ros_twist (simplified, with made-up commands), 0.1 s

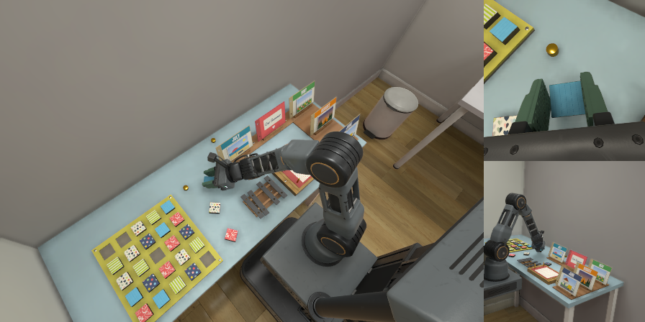R 505 162 57, 58 57 -58, 70 -71 1, 38. Base. Camera 143 387 920, 34 -37 -86, -68 -73 5

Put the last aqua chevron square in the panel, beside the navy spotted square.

twist: {linear: {x: -0.047, y: 0.151, z: 0.062}, angular: {x: 0.01, y: 0.00, z: 0.43}}
gripper: {position: 0.033}
cmd_vel: {linear: {x: 0.000, y: 0.000}, angular: {z: 0.00}}
